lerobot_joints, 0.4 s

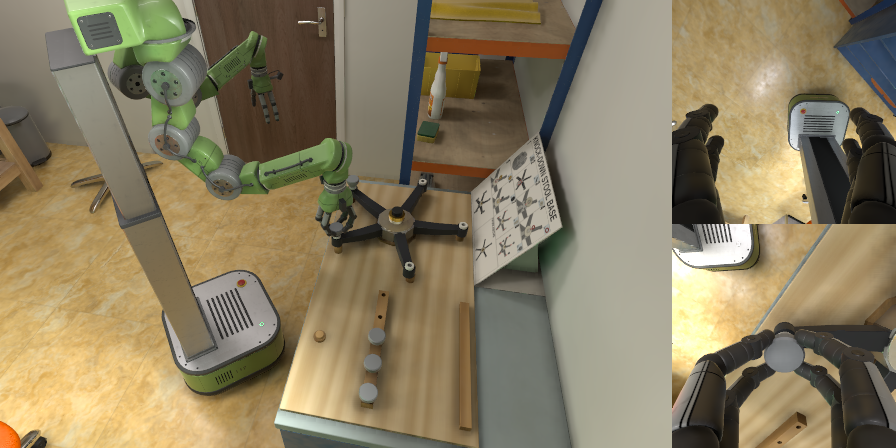R joints 35 -17 45 85 119 149 86, 374 -401 106, 0 0 -100, 100 -3 0, 18, tips 19 -16 146, 18 18 146, -18 17 146, -18 -17 146. L joints 13 -31 74 67 124 143 -159, 427 275 142, 0 0 -100, 0 -100 0, 126, tips 18 74 147, 18 -74 147, -18 -74 147, -18 74 147. Torso joints 827. Base. Camera -41 -1202 991, 33 64 -70, 88 -48 -2
{"right_j1.pos": 34.7, "right_j2.pos": -16.8, "right_j3.pos": 44.7, "right_j4.pos": 85.4, "right_j5.pos": 118.6, "right_j6.pos": 149.5, "right_j7.pos": 85.7, "right_grip.pos": 15, "right_thumb_x.pos": 19.2, "right_thumb_y.pos": -16.1, "right_thumb_z.pos": 146.1, "right_index_x.pos": 18.4, "right_index_y.pos": 18.2, "right_index_z.pos": 145.7, "right_middle_x.pos": -18.4, "right_middle_y.pos": 17.3, "right_middle_z.pos": 146.2, "right_ring_x.pos": -18.4, "right_ring_y.pos": -16.5, "right_ring_z.pos": 145.9, "left_j1.pos": 12.7, "left_j2.pos": -30.9, "left_j3.pos": 74.4, "left_j4.pos": 66.8, "left_j5.pos": 123.9, "left_j6.pos": 142.9, "left_j7.pos": -158.8, "left_grip.pos": 100, "left_thumb_x.pos": 18.4, "left_thumb_y.pos": 74.0, "left_thumb_z.pos": 146.6, "left_index_x.pos": 18.4, "left_index_y.pos": -74.0, "left_index_z.pos": 146.6, "left_middle_x.pos": -18.4, "left_middle_y.pos": -74.0, "left_middle_z.pos": 146.6, "left_ring_x.pos": -18.4, "left_ring_y.pos": 74.1, "left_ring_z.pos": 146.5, "t1.pos": 826.7, "forward.pos": 0.0, "left.pos": 0.0, "turn_left.pos": 0.0}

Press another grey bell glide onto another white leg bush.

{"right_j1.pos": 34.8, "right_j2.pos": -16.0, "right_j3.pos": 41.6, "right_j4.pos": 86.5, "right_j5.pos": 121.0, "right_j6.pos": 146.6, "right_j7.pos": 88.0, "right_grip.pos": 2, "right_thumb_x.pos": 18.2, "right_thumb_y.pos": 1.9, "right_thumb_z.pos": 137.6, "right_index_x.pos": 19.4, "right_index_y.pos": -9.3, "right_index_z.pos": 132.6, "right_middle_x.pos": -17.4, "right_middle_y.pos": -10.2, "right_middle_z.pos": 133.1, "right_ring_x.pos": -17.4, "right_ring_y.pos": 10.5, "right_ring_z.pos": 131.8, "left_j1.pos": 12.5, "left_j2.pos": -30.7, "left_j3.pos": 74.4, "left_j4.pos": 66.6, "left_j5.pos": 123.8, "left_j6.pos": 142.9, "left_j7.pos": -158.7, "left_grip.pos": 100, "left_thumb_x.pos": 18.4, "left_thumb_y.pos": 74.0, "left_thumb_z.pos": 146.6, "left_index_x.pos": 18.4, "left_index_y.pos": -74.1, "left_index_z.pos": 146.5, "left_middle_x.pos": -18.4, "left_middle_y.pos": -74.1, "left_middle_z.pos": 146.5, "left_ring_x.pos": -18.4, "left_ring_y.pos": 74.1, "left_ring_z.pos": 146.5, "t1.pos": 826.5, "forward.pos": 0.0, "left.pos": 0.0, "turn_left.pos": 0.0}
